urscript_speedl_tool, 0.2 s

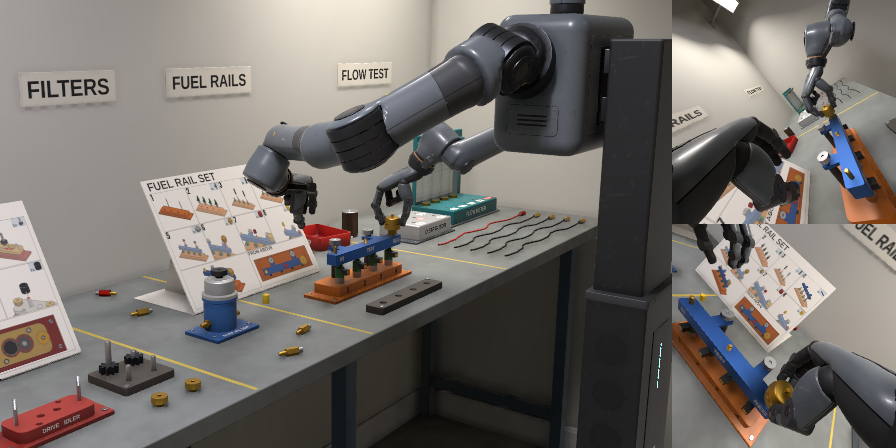R 136 404 1915, -1 100 1, -93 -1 37, 31, tips 17 23 123, 26 71 124, 6 69 124, -14 43 56. L -68 360 1746, 13 89 44, -26 46 -85, 33, tips 17 -22 123, 26 -71 125, 6 -71 125, -13 -40 67. Base. Camera 544, 0 21 98, 100 0 0

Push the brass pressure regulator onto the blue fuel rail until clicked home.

speedl(in_tool([0.001, -0.001, 0.046, 0.00, 0.01, -0.02]), a=5) # right
rq_move(212) # right
set_thumb([0.000, 0.000, 0.000]) # right
set_index([0.000, 0.000, 0.000]) # right
set_middle([0.000, 0.000, 0.000]) # right
set_ring([0.000, 0.000, 0.000]) # right
speedl(in_tool([0.000, 0.000, 0.000, 0.00, 0.00, 0.00]), a=5) # left
rq_move(166) # left
set_thumb([0.000, 0.000, 0.000]) # left
set_index([0.000, 0.000, 0.000]) # left
set_middle([0.000, 0.000, 0.000]) # left
set_ring([0.000, 0.000, 0.000]) # left
set_base([0.000, 0.000, 0.00])
